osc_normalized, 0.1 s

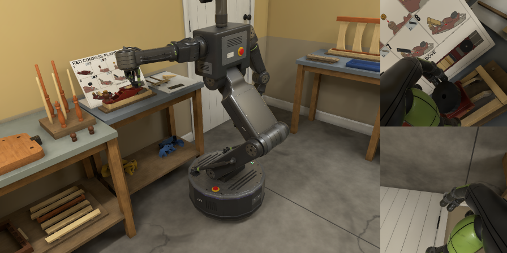R 181 -361 435, 81 -59 4, 15 13 -98, 70, tips 15 5 124, 24 89 125, 6 90 126, -10 40 66, -22 39 60. L 445 312 864, -2 0 -100, -100 8 2, 61, tips 15 -9 125, 23 -85 126, 6 -84 125, -10 -40 66, -21 -39 59. Base. Camera -1033 1173 1443, 67 -57 -48, -68 -73 -7

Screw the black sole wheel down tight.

[0.000, 0.000, 0.000, 0.000, 0.000, 0.000, -0.45, 0.000, 0.000, 0.000, 0.000, 0.000, 0.000, 0.000, 0.000, 0.000, 0.000, 0.000, 0.000, 0.000, 0.000, 0.000, 0.002, -0.004, 0.002, 0.005, -0.002, 0.285, -0.28, 0.000, 0.000, 0.000, 0.000, 0.000, 0.000, 0.000, 0.000, 0.000, 0.000, 0.000, 0.000, 0.000, 0.000, 0.000, 0.000, 0.000, 0.000]
